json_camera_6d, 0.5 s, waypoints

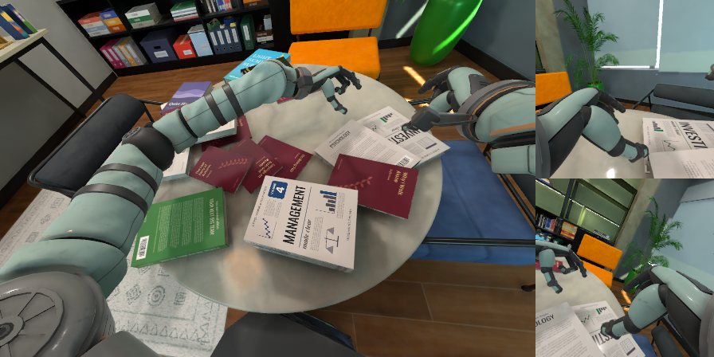R 260 -124 328, -3 2 100, 40 -91 3, 40, tips 13 3 105, 12 75 106, 5 37 63. L 198 -194 450, 80 54 28, -52 84 -12, 41, tips 13 -3 104, 12 -76 105, 5 -36 62. Base. Head 24 36. Camera 1132, -16 -53 -83
{"right": {"position": [0.260, -0.124, 0.328], "rotation": [-0.915, -0.403, -0.018, 0.403, -0.915, 0.028], "gripper": 0.040, "thumb": [0.013, 0.003, 0.105], "index": [0.012, 0.075, 0.106], "middle": [0.005, 0.037, 0.063]}, "left": {"position": [0.198, -0.194, 0.450], "rotation": [0.300, 0.050, -0.953, -0.525, 0.843, -0.121], "gripper": 0.041, "thumb": [0.013, -0.003, 0.104], "index": [0.012, -0.076, 0.105], "middle": [0.005, -0.036, 0.062]}, "base": [0.000, 0.000, 0.000], "head": [0.411, 0.625]}

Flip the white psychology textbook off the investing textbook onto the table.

{"right": {"position": [0.267, -0.048, 0.314], "rotation": [-0.647, -0.752, -0.127, 0.639, -0.626, 0.447], "gripper": 0.041, "thumb": [0.013, 0.003, 0.105], "index": [0.012, 0.075, 0.106], "middle": [0.005, 0.037, 0.063]}, "left": {"position": [0.199, -0.194, 0.450], "rotation": [0.301, 0.051, -0.952, -0.525, 0.843, -0.121], "gripper": 0.041, "thumb": [0.013, -0.003, 0.104], "index": [0.012, -0.076, 0.105], "middle": [0.005, -0.036, 0.063]}, "base": [0.000, 0.000, 0.000], "head": [0.410, 0.624]}
